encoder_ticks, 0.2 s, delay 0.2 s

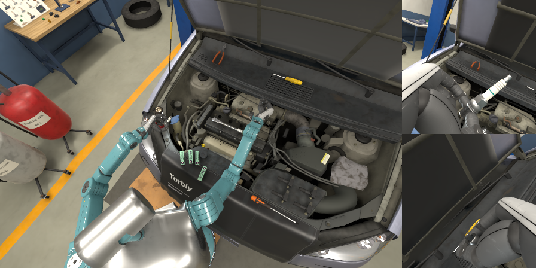R joints 30 33 46 91 0 -44 91, 476 -765 1141, 95 -30 -9, -30 -95 0, 0, tips 16 43 123, 17 51 124, 7 45 62. L joints 82 -3 -60 76 58 -44 77, 535 -234 1167, -20 -86 -46, -96 26 -6, 2, tips 18 -34 106, 19 -57 107, 7 -45 63. Torso joints 302. Base. Camera -35 -241 2006, 46 -13 -88, -38 -92 -7
2392,2428,2573,3079,2050,1546,3084,0,16,43,123,17,51,124,7,45,62,2982,2015,1362,2908,2710,1549,2919,2,18,-34,106,19,-57,107,7,-45,63,302,0,0,2048

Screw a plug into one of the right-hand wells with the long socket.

2388,2424,2575,3078,2049,1552,3083,0,23,78,102,25,18,102,7,45,62,2982,2015,1362,2909,2710,1549,2919,0,18,-40,102,20,-52,105,7,-45,63,302,0,0,2048
